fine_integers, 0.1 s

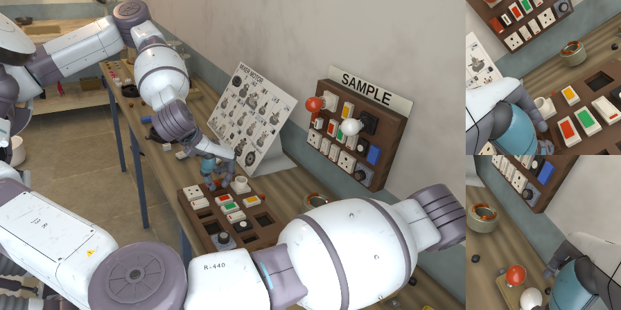R 868 -624 114, 1 1 -100, 87 50 1, 32, tips 21 21 153, 21 94 155, 9 54 93. L 648 -186 78, 1 0 -100, -100 -3 -1, 6, tips 21 -39 153, 24 -77 155, 8 -54 93. Camera 314 -902 686, 39 74 -54, 90 -44 4
86850,-62353,11441,15765,27169,151,3245,2096,2139,15327,2135,9447,15483,853,5401,9291,64786,-18628,7761,-22539,21818,-90,641,2120,-3854,15281,2356,-7654,15463,850,-5416,9308

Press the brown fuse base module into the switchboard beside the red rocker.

86876,-62352,11405,15766,27172,151,3240,2107,2113,15328,2122,9482,15479,847,5456,9245,64772,-18610,6362,-22545,21825,-56,14,2172,-4225,15266,2389,-7388,15416,848,-5418,9216
